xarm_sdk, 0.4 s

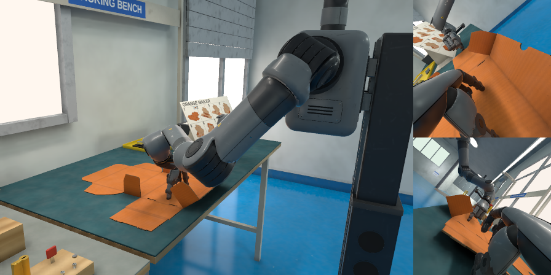R 500 -288 855, 4 62 -78, 5 78 63, 25, tips 17 18 107, 27 76 109, 6 44 75, -13 40 66. L 500 11 837, 0 -2 -100, 1 100 -2, 61, tips 17 8 122, 28 -95 126, 6 -44 75, -13 -40 67. Base. Camera -16 931 1299, 39 -89 -24, -91 -41 4
right.set_servo_cartesian([499.9, -288.1, 854.7, 141.3, -0.1, 176.4])
right.set_gripper_position(223)
right.move_thumb(17.1, 18.1, 106.6)
right.move_index(26.6, 75.7, 108.9)
right.move_middle(5.6, 44.0, 74.6)
right.move_ring(-13.1, 40.2, 66.3)
left.set_servo_cartesian([500.5, 10.7, 837.1, -178.8, -0.2, 179.6])
left.set_gripper_position(536)
left.move_thumb(17.3, 7.6, 122.2)
left.move_index(27.9, -94.9, 126.1)
left.move_middle(5.6, -43.9, 75.0)
left.move_ring(-13.1, -40.4, 66.5)
base.move(0.0, 0.0, 0.0)

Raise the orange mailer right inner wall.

right.set_servo_cartesian([502.0, -279.6, 870.6, 133.3, -0.3, 176.6])
right.set_gripper_position(203)
right.move_thumb(17.2, 20.2, 107.1)
right.move_index(26.9, 75.7, 108.8)
right.move_middle(5.6, 44.1, 74.0)
right.move_ring(-13.2, 40.2, 66.4)
left.set_servo_cartesian([499.4, 14.3, 826.9, -179.7, -0.4, 179.6])
left.set_gripper_position(408)
left.move_thumb(18.3, 5.9, 123.0)
left.move_index(27.0, -88.4, 127.2)
left.move_middle(5.6, -43.9, 74.3)
left.move_ring(-13.1, -40.3, 65.8)
